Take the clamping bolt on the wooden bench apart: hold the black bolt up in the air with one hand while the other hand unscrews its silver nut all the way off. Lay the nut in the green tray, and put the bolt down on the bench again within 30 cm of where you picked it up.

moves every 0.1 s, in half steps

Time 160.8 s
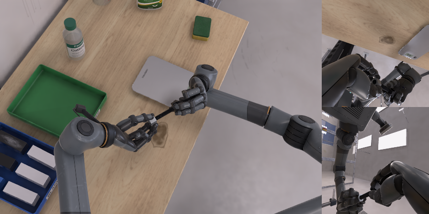C563 R527743371418484446550435443007t517537623i525561624m506560623r486543557e626765367 L509743361583499556475410536012t516467623i525439624m506438624r487458557e483722256

R503498510595500560500 L503498501428502452500t503481493r500499499
R501496510595498560500 L503498501423502449500t503482494i499509497
R500494506595498560500 L499500498423502449500t503483494m500509496
R499492504595500562500 L499498498422502447500t503484495i499509497
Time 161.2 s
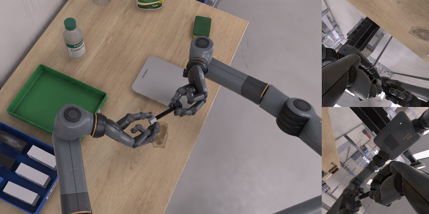C563 R527743372424489436563512423007t518537623i525561624m506560623r486543557e617745371 L509743361583500556450457575013t517467623i525438625m506438624r486457556e481734269

R502494506595500562500 L499498498422500447500t503485495i499508497
R504494505595500560500 L502500499425500448500m500508497
R505494503595502560500 L501500497425500448500t502484495
R504494501595502560500 L499500496422500447500t502482494i499509497m500509496
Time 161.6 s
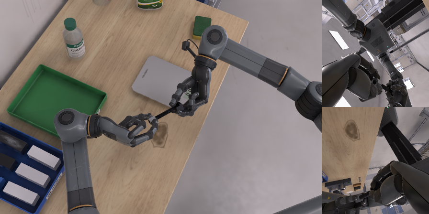C563 R526742373427501432540581457007t518537623i525561624m506560623r486543557e631737380 L509743361583500555446525581013t517468623i525438624m506438624r486457556e481741273

R504492501595500560500t502523490 L499500496422500447500t502481493i499510497m500510496
R504492501595500562500 L499500498422500447500
R506494500593502563500 L499500498422500447500
R508494498593502563500 L501500496422500447500
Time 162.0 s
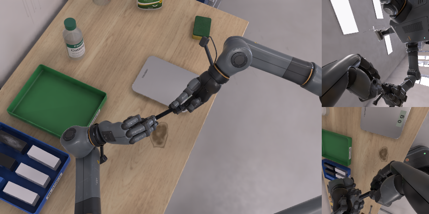C563 R526742373423512437497597522007t517537623i525561624m506561624r486543557e649735384 L509743361584500555468581549012t517468623i525439625m506438624r486457556e482743267

R508494498595502562500 L501500496422498447500t502482494i499509497m500509496e499460450
R507494496593502561500 L499498496423498449500
R507498496590500559500 L499500496423500449500t503483494i499508497
R509498495583500557500 L499500498425500450500t503484495m500508496
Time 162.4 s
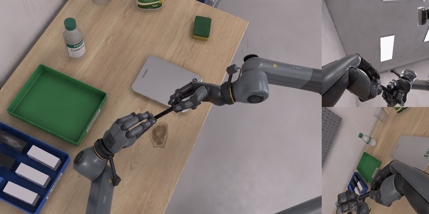C563 R527741373416516448462551577007t516537623i525561624m506561624r486543557e664737384 L509743360584499555504600495012t517468623i525439625m506438624r486457556e482733257

R508498491581498556500 L502500499424500451500
R505498490575498552500 L504500499424500451500t502483494m500508496
R503500491551500536500 L501500497447498466500t502482493i499509497m500509496
R503498497 L496500495479498488500t502481493
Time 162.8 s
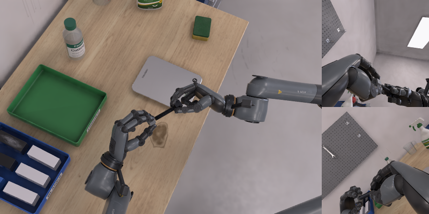C563 R528741372412511454453492588007t516537623i525561624m506561624r486543557e668751380 L509743360583499555535578449012t517468623i525439624m506439624r486457556e485716251

R500498500503500503500 L494500495t502480493i499510497m500510496
R497500499500500500500 Lt502479492i499511496
hold
hold
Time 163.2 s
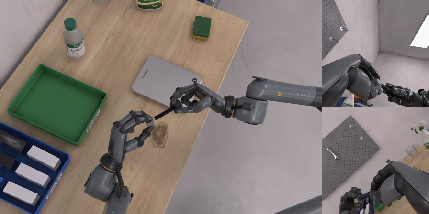C563 R527741372412511455453490588007t516537623i525561624m506561624r486543557e669752379 L508744359583500556536577447012t517467623i525439624m506438624r486457556e485715250

L502498499t503480493i499510497
hold
R500502500 L498500501
R499502503 L498502501t502481494
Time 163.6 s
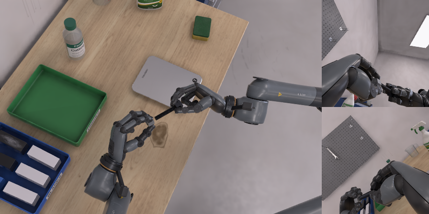C563 R528741372412511454453490588007t516537623i525561624m506561624r486543557e669752379 L508743359583500556535578448012t517467623i525439625m506438624r486457556e485715250

Lt502482494i499509497
R500500500 Lm500509496
Lt502483494i499508497
hold
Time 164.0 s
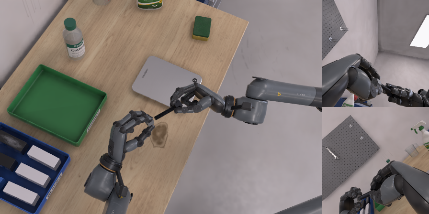C563 R528741372412511454453490588007t516537623i525561624m506561624r486543557e668752379 L508744359583500556535578448012t517468623i525439625m506439624r486457556e485715250

Rt505523491 L486502496499500503500
L455506489493500511500
L429514493486502521500t502482494i499509497
L418526518476502537500
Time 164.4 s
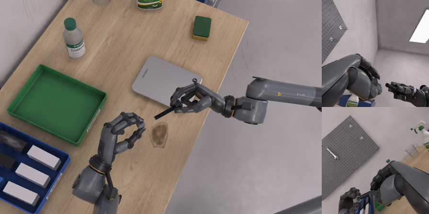C563 R528741372412511454453490588007t517537623i525561624m506561624r486543557e668752379 L500746358583510555529577443012t517467623i525439624m506438624r486457556e486713250

L418534541470502550500
L420536553467502555500
L425538555465500555500
L428540557465498555500
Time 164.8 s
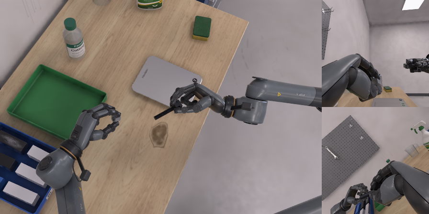C563 R527741372412511455454490588007t517537623i525561624m506561624r486543557e668752379 L484754366575547547503569428012t517467623i525439624m506438624r486457556e483722255

L430538556467498555500
L430540556467500555500
L430542558465500555500
L431544560465500555500
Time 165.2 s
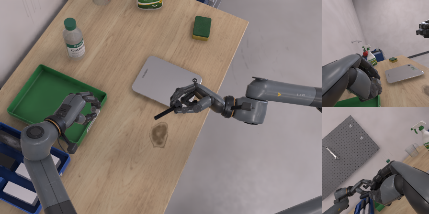C563 R527741372412511455454490588007t517537623i525561624m506561624r486543557e668752379 L466766380545585528477541412012t517467623i525439624m506438624r486457556e480729271

L434548557467500555500
L435562554467500555500
L444578547471500549500
L461592535480502536500
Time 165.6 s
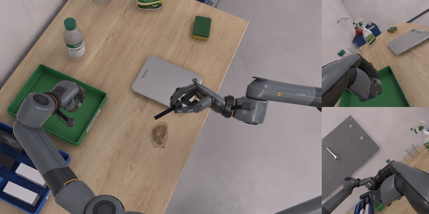C563 R528741372412511455454490588007t517537623i525561624m506561624r486543557e668752379 L451779391510599506468509406012t517467623i525439624m506438624r486457556e484731294

L477598520488502521500
L489590506495500510500
L496574499
R501498497 L499552498501500502500
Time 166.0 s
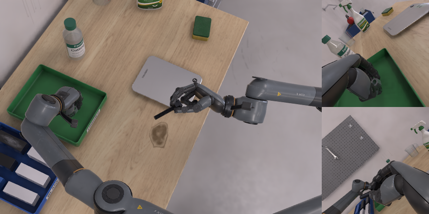C563 R527741372412511454453490588007t517537623i525561624m506561624r486543557e668752379 L447798393501600500467500406012t517467623i525439624m506438624r486457556e487739303

L502534499
L502516499
hold
hold
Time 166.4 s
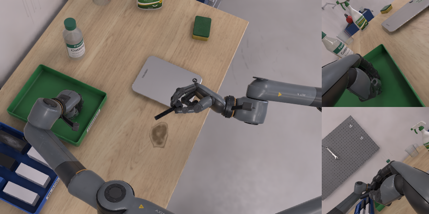C563 R528741372412511454453490588007t517537623i525561624m506561624r486543557e668752379 L448802393500600500467500406012t517467623i525439624m506438624r486457556e488741303

hold
L500504500t501489497i500505499m500506498
L500502500t500498500i500501500m500501500
L499500498t500501500i500499500m500499500
L499494498t500501500i500499500m500499500
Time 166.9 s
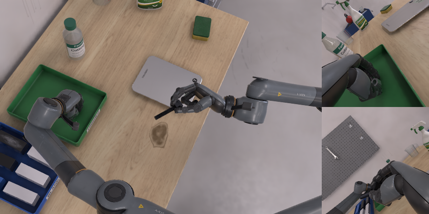C563 R528741372412511455453490588007t517537623i525561624m506561624r486543557e669752379 L448801393500600500466500406016t516469623i525437625m506437625r486457556e488741303

L499472498t500502500i500498500m500498500
L501442497t500502500i500498500m500498500
L505410496502500499500t500507500i501492500m500493500r500501503
L512392490506502494500t500511500i501489500m500490500r500501505
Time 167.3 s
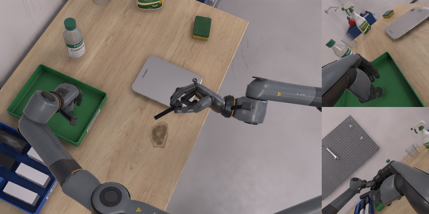C563 R528741372412511454453490588007t517537623i525561624m506561624r486543557e668752379 L448787393501600501467501406026t516474623i525432625m506432625r487458558e486735300

L526390475517504482500r500501505
Re500500500 L541400458528508470500r500501506e473468410
L551424444536510461500r500501505
L558444439540512456500m500499500r500501504
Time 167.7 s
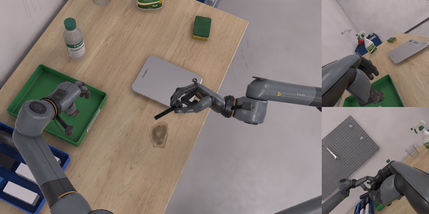C563 R528741372412511454453490588007t517537623i525561624m506561624r486543557e668752379 L458768384523595522464529411040t516481623i526425625m506425625r487460565e481728283

L563456440544512453500
L563462442544512453500r500500501
L563466442542512453500r500500501
L563466442544512453500
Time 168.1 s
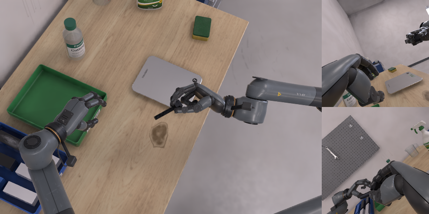C563 R528741372412511454453490588007t517537623i525561624m506561624r486543557e669752379 L473759373554571545473565429040t516482623i526425625m506425625r487460567e481728263

L565466441544512453500
L565468441544512453500
L564470444542512453500e507492470
L567470447542512453500e506492479
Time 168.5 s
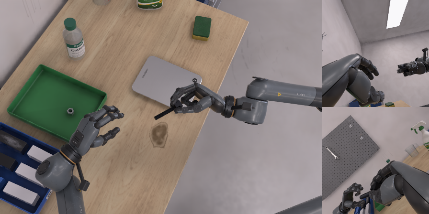C563 R528741372412511454453490588007t517537623i525561624m506561624r486543557e669752379 L487750361576533556495589455040t516482623i526425625m506425625r487460567e483725253

L572470456540510456500e503506484
L574476470536508461500e501518489
L571484492523506474500
L563492514512504486500
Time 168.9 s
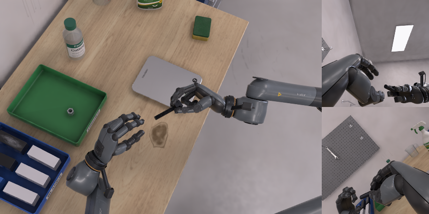C563 R528741372412511454453490588007t517537623i525561624m506561624r486543557e669752379 L501744356583503556514596474040t516482623i526425625m506425625r487460567e483727251

L536496516
L513500507
hold
hold
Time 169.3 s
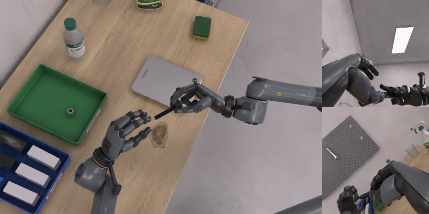C563 R528741372412511454453490588007t517537623i525561624m506561624r486543557e669752379 L506744358583500555516596476040t516482623i526425625m506425625r487460567e483730252

hold
hold
L516500512t501495500i499506500m500505500
L532500521501502502500
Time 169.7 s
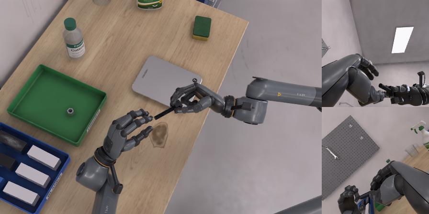C563 R528741372412511454453490588007t517537623i525561624m506561624r486543557e668752379 L508744360584500555516596476035t517479623i526428625m506427625r487460567e483731252

L539498525i499506500m500505500
L537498524499500503500t500496500i499506500m500505500
L534500521i499506500m500505500
L529500518t500497500i499506500m500505500
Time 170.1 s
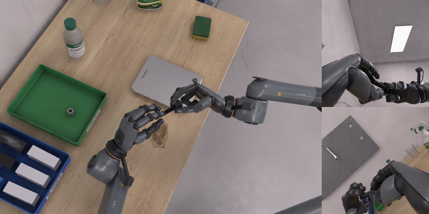C563 R528741372412511454453490588007t517537623i525561624m506561624r486543557e669752379 L516744365584501555514596476024t517475623i525436625m506434625r487460567e483735254

L523500514t500496500i499506500m500505500
L518500511t500496500i499506500m500505500
L510500505t500496500i499507500m500505500
Lt500496500i499507499m500505499
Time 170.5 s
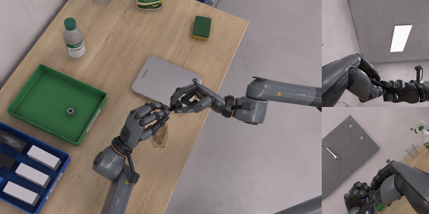C563 R528741372412511454453490588007t517537623i525561624m506561623r486543557e669752379 L519744367584501555514596476013t517471623i524443625m506440625r487460567e483737255

Lt500496500i500504499m500506500
L500500500t500496500i500501499m500505500
Lt500496500m500505500
Lt500495500m500499500
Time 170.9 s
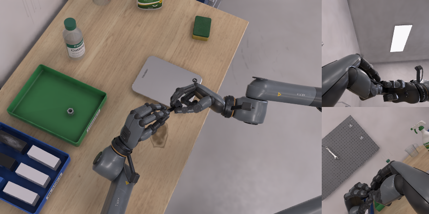C563 R528741372412511454453490588007t517537623i525561624m506561623r486543557e669752379 L519744367584501555514596476005t517466624i524444625m506444625r487460567e483737255

Lt500499500m500501499
Lt501490497i499506498m500507497r500500499
Lt502482493i499511496m500512494r500500497
Lt502481492i499511495m500512494
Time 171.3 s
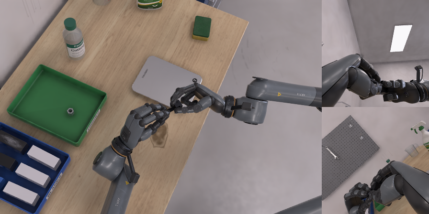C563 R528741372412511454453490588007t517537623i525561624m506561623r486543557e668752379 L519744367584501555514596476002t518463623i524445624m506445624r487460565e483737255

Li499511496r500500497
Lt501482493r500500497
Lr500500497
Lr500500497
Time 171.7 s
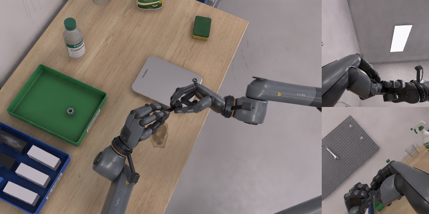C563 R528741372412511455454490588007t517537623i525561624m506561623r486543557e668752379 L519744367584501555514596476001t517463623i524446624m506445624r487460561e483738255

hold
Rt504524490m499491497 Lr500499497
Rt503518493i500489496m499493498
Rt501506498i500496499m500498499
R503498501t500499500i500501500m500500499 Lm500511495r500499499
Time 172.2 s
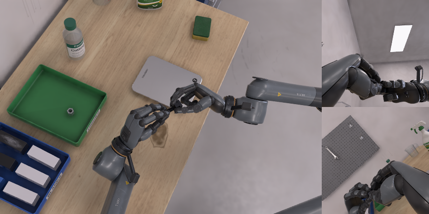C563 R528741372412511455454490588008t517536623i525561624m506561624r486543557e668752379 L519744367584501555514596476001t517463623i524446624m506445624r487459558e483737255

R505498503t500499500i500501500m500501500
R505500503t500499500i500502500m500502500 Lt502481492i499511495m500512494r500499499
R505500503t501499500i500502500m500503500 L499498498t502482493i499510496m500511495r500499499
R505500503t501494500i501506500m500506500r500499501
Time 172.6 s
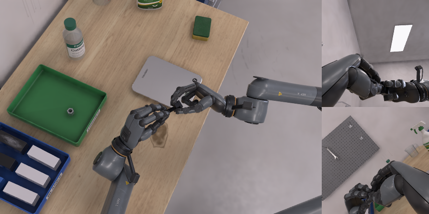C563 R528741372412511454453490588014t517533624i525563624m506564624r486543557e669752379 L519744367584502555514596476001t517463623i524447624m506446625r486458557e483737255

R511500507t501485499i501511500m500513500r500499505
R518500511t500479499i501515500m500517500r500497507 L494500495
R526500515t500485500i501512501m500512501r500498507 L476500484499500504500
R528500516t499493500i501506500m500504500 L457504470497502511500
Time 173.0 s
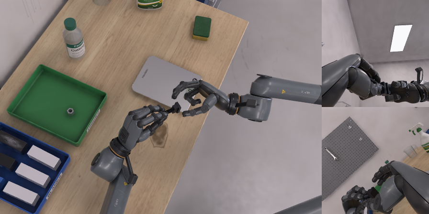C563 R532741375412511455454490588048t517514623i526579625m506580624r487540564e673749379 L517744365584503555513596475001t517464623i524447624m506446625r486457556e483736254

R526500515r500500503 L452514461492508528500
R523500514m500499500 L456524461485514545500t502479491i499511495m500512493
R521500512 L467530469482516554500t502476490i499512494m500513492
R516500512 L476532476481516559500t503474489i499514494m500515492
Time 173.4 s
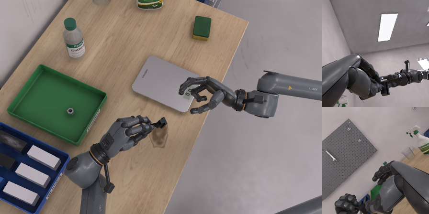C563 R537741378412511455454490588050t517513623i527580624m506580624r487540567e678745379 L507750357583532546483593466000t517463623i524447624m506446625r486457556e483724252

R511500507 L481532479479516559500i499513494m500514492
L482532476479516559500
L482534476479516559500t502477490i499512495m500513492
L484536476480516561500t502480492i499510496m500512493
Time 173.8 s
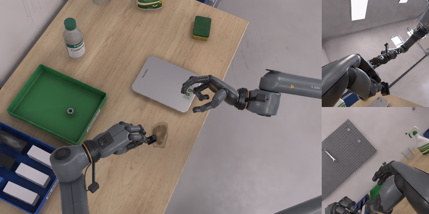C563 R538741379412511455454490588050t517513623i527580624m506580624r487540567e680744379 L503758353567567532447574458000t517463623i524447624m506446625r486457556e484717252

L485536478481516560500t501482493i499509496m500511494
L485536478481518559500
L486538477479516559500
L486544477480516557500
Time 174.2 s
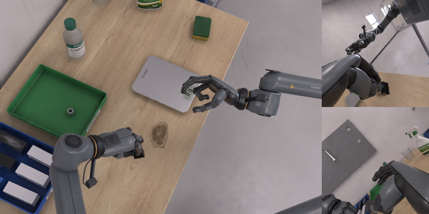C563 R538741379412511454453490588050t517513623i527580624m506580624r487540567e680744379 L498769346529595511414531459000t517463623i524447624m506446625r486457556e485713253

L490556480482514550500
L491568486487510540500
L495568491493506523500
L499558496497502509500
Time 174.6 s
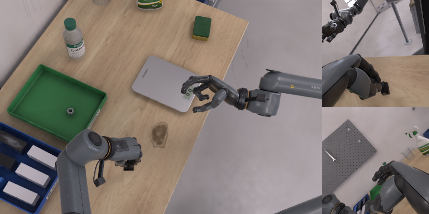C563 R538741379412511455454490588050t517513623i527580624m506580624r487540567e680744379 L495782343501600501406501465000t517463623i524447624m506446625r486457556e484716254

L499534498
hold
hold
hold
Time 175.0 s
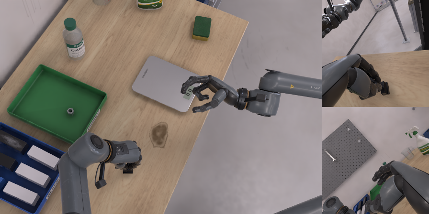C563 R538741379412511454453490588050t517513623i527580624m506580624r487540567e680744379 L495787343500600500406500465000t517463623i524447624m506446625r486457556e483717255

L502498499
L500500500
L499508498504502499500
L499514498509502495500
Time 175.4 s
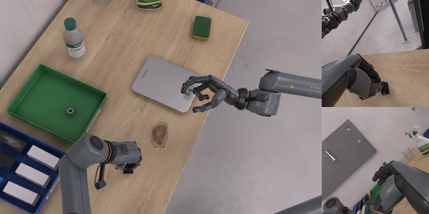C563 R538741379412511454453490588050t517513623i527580624m506580624r487540567e680744379 L495788343501600502406501466000t517463623i524447624m506446625r486457556e484717255

L501516497511500494500
L499516498511498494500
L499514498
L499512498502500499500
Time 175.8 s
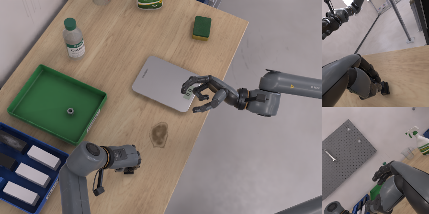C563 R538741379412511454453490588050t517513623i527580624m506580624r487540567e680744379 L495791342504600508407507465000t517463623i524447624m506446625r486457556e484717253

L500508500
L500506500
L500504500
hold
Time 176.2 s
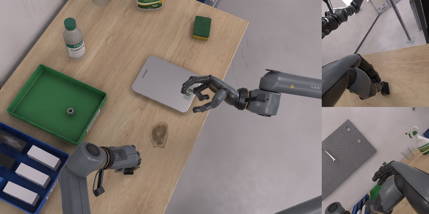C563 R538741379412511454453490588050t517513623i527580624m506580624r487540567e680744379 L495792343504600508406506465000t517463623i524447624m506446625r486457556e484718253

Lt501481493i499510496m500512493
Lt501483494m500511494
Lt501486495i499507497m500509495
Lt500495498i500503499m500503498
Lt500501500i500499500m500499500
Lt500501500i500499500m500499500
Lt500502500i500498500m500498500
Lt500502500i500498500m500498500
L502502499t500506500i501493500m500493500r500501502
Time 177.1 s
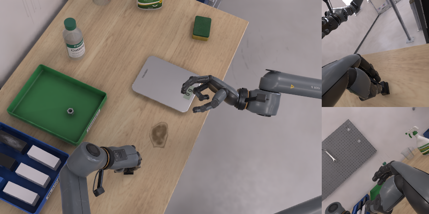C563 R538741379412511454453490588050t517513623i527580624m506580624r487540567e680744379 L495793343504600508406506465006t517466623i524444624m506443625r486457556e484718253

Lt500511500i501485500m500486499r500501505
L500500500t500515501i502483500m500481499r500502506
Lt500517500i502482500m500483499r500502506
Lt500514500i501487500m500488500r500501505
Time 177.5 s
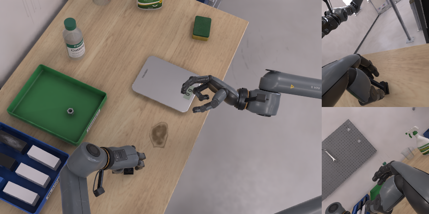C563 R538741379412511454453490588050t517513623i527580624m506580624r487540567e680744379 L495793342504600508406506465040t517481624i526425624m506424624r487460563e484718254

Lt500508500
Lr500500502
hold
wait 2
L500496500
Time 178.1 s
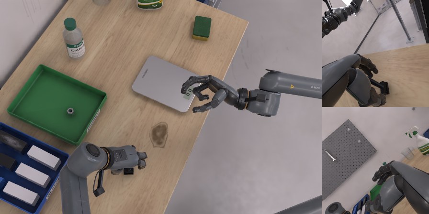C563 R538741379412511454453490588050t517513623i527580624m506580624r487540567e680744379 L495793343504600508406506465055t517489624i527418624m506418624r487460566e484718254

L500494500
L502488499
L502474499
L500458500
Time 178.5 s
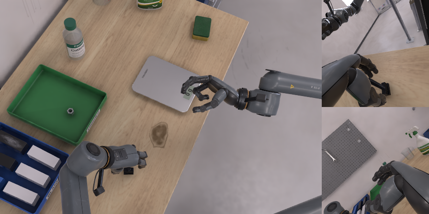C563 R538741379412511454453490588050t517513623i527580624m506580624r487540567e680744379 L495790342504600508406506465055t517489624i527418624m506418624r487460566e484716253

L500438500
L502426499
L502418499
L500420500
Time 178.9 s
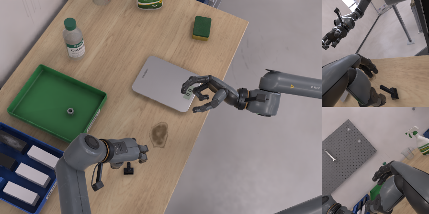C563 R538741379412511454453490588050t517513623i527580624m506580624r487540567e680744379 L495775342504600508406506465055t517489624i527418624m506418624r487460566e487708251

L500434500
L500450500
L499474498
hold
